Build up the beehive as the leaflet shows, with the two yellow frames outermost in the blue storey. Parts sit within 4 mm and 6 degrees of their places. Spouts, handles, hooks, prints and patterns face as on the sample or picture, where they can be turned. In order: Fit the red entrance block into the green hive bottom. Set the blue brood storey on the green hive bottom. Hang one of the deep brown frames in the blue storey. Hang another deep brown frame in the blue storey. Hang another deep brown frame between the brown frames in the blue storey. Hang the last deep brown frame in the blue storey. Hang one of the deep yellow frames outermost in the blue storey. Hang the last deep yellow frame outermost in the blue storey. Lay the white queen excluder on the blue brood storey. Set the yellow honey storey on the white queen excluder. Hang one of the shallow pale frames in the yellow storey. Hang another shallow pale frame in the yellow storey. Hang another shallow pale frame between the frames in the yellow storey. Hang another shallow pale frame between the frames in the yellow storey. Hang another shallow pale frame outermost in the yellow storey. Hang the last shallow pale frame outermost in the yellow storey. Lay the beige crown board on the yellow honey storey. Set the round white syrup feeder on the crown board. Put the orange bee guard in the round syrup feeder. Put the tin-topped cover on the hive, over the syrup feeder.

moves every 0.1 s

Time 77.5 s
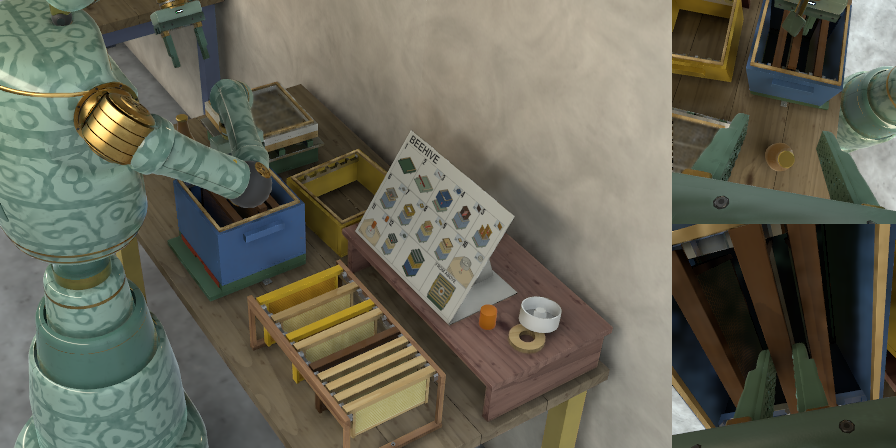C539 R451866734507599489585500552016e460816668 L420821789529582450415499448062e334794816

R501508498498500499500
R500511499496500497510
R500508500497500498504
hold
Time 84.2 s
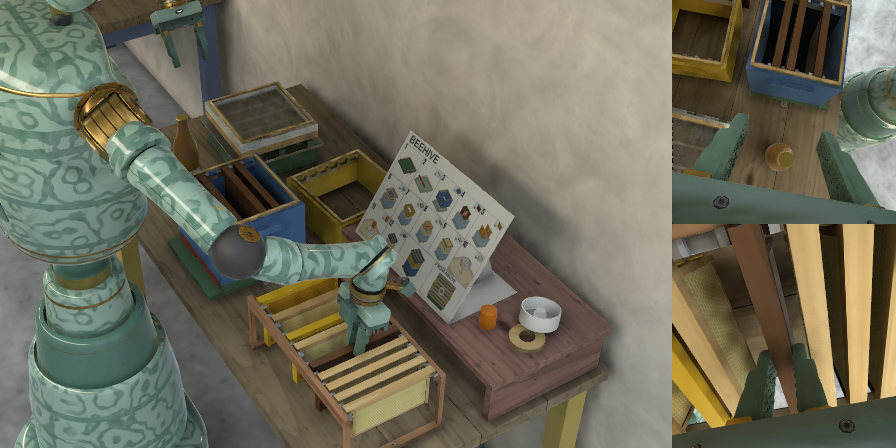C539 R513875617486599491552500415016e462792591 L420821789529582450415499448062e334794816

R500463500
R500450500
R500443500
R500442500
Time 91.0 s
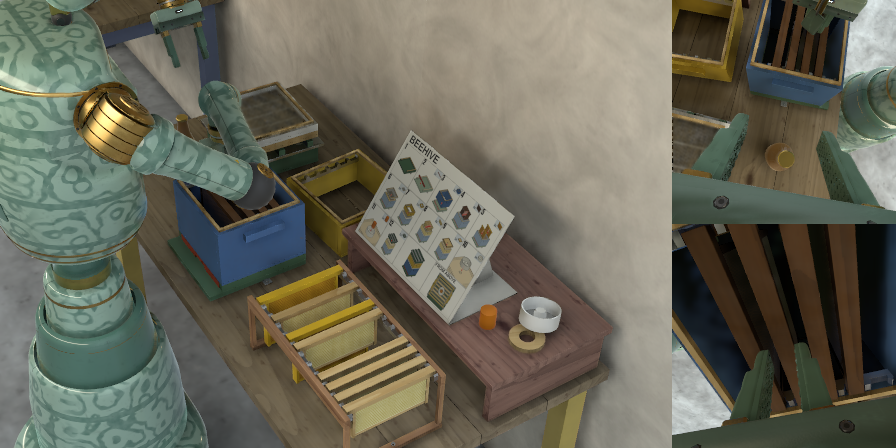C539 R446864728508599486588500548020e462815666 L420821789529582450415499448062e333794816

R516479474500517500500e522484478
R517485471499519500500e519488474
R517491470499520501500
R517494471499520501500
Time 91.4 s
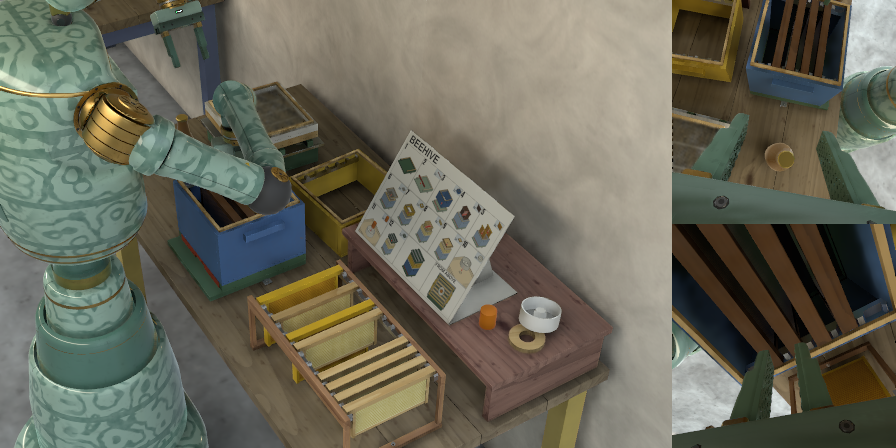C539 R453857715503599484598500520020e470810655 L420821789529582450415499448062e333794816

R517496471499520500500
R517497471500519500500
R517498471500519500500e505495467
R516499471499519500500e503495468
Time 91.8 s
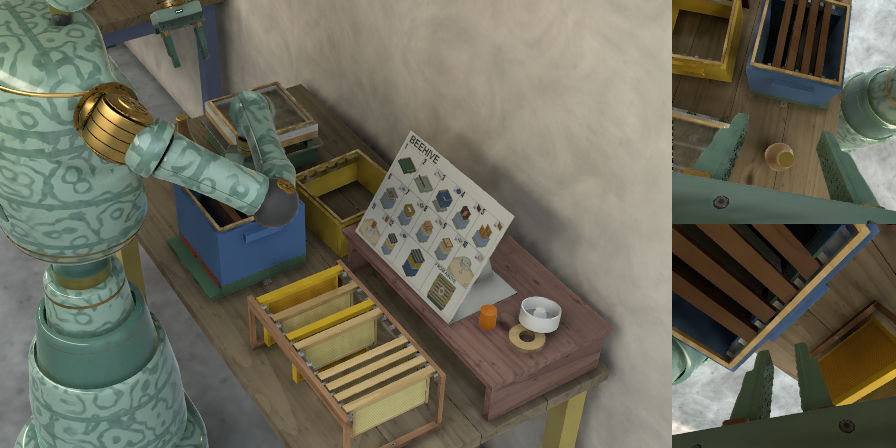C539 R461856703499599484600500492020e474806642 L420821789529582450415499448062e333794816

R516500471499519500500e502494468
R517500471500519500500e501493467
R517500471500519500500e500493467
R517499471499519500500e499492468
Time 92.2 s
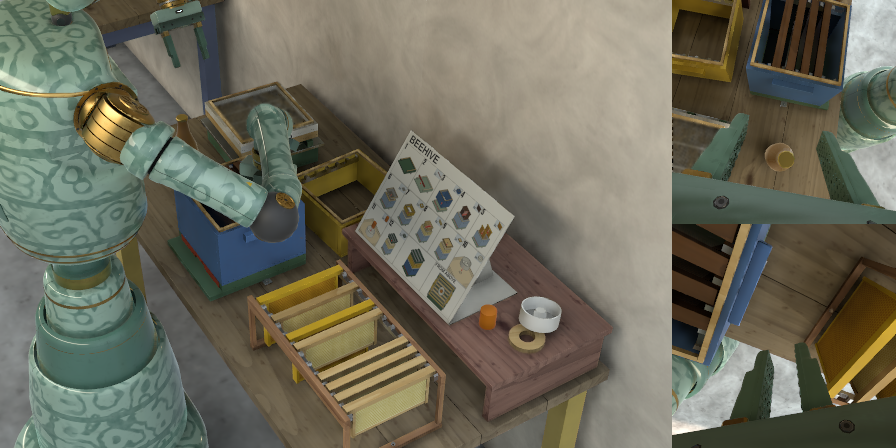C539 R468856691494599485594500465020e475804628 L420821789529582450415499448062e333794816

R517499471499519500500
R517500472500519500500
R516500472500519499500
R516500471500519499500
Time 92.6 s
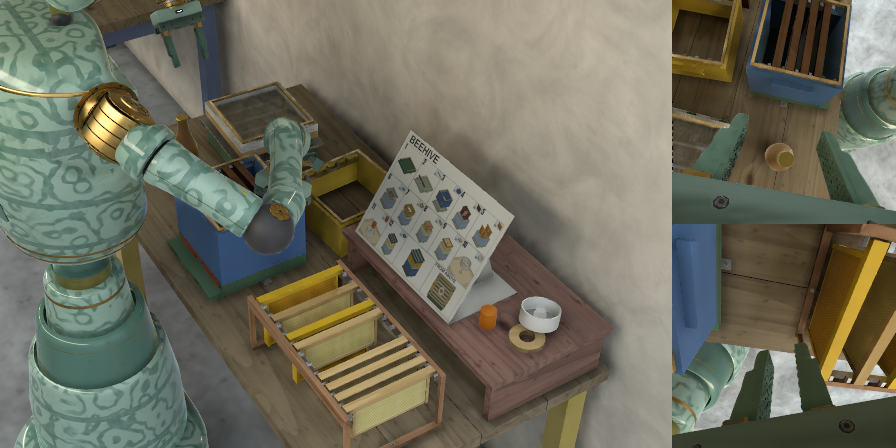C539 R475856679491599487580500441020e473800615 L420821789529582450415499448062e333794816

R517499471500519500500
R517500472499519500500
R517500473499518500500
R516500474500517500500
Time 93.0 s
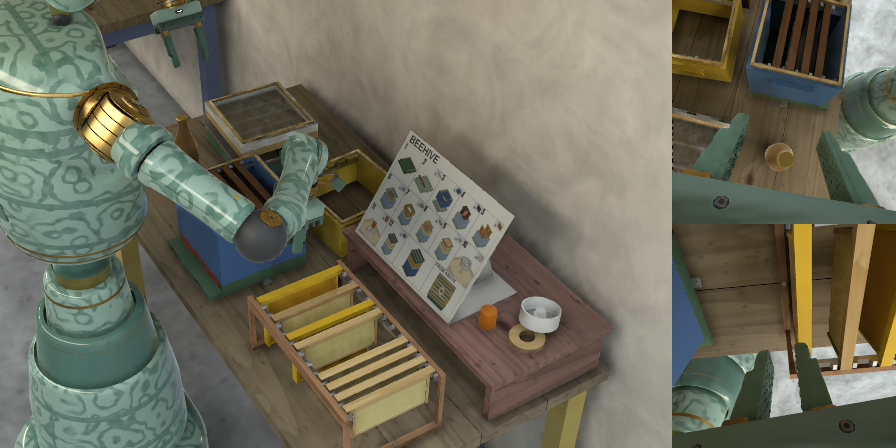C539 R482856667487599490562500421020e470795604 L420821789529582450415499448062e333794816

R512499480500513500500
R508499487500509500500
R504500494
R501500498
